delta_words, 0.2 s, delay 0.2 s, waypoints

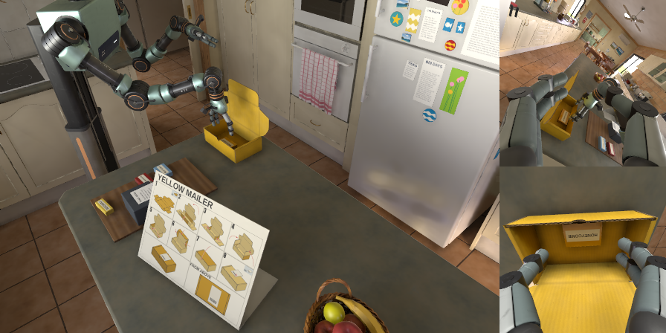R -153 828 1307, 7 100 5, -63 0 77, 97, tips 0 -58 146, 12 56 147, -12 56 147. L -202 550 1588, 68 11 -73, -54 -60 -59, 42, tips 0 30 145, 12 -29 147, -12 -29 146. Base. Camera 942, -3 63 78, 100 4 0

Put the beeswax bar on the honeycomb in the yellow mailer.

R left 54 up 18 near 62 ccw 6 tipleft 1 open 1t500499500i500500500m500500500 L right 0 tipleft 1 open 1t500500500i500500500m500499500 B500500500
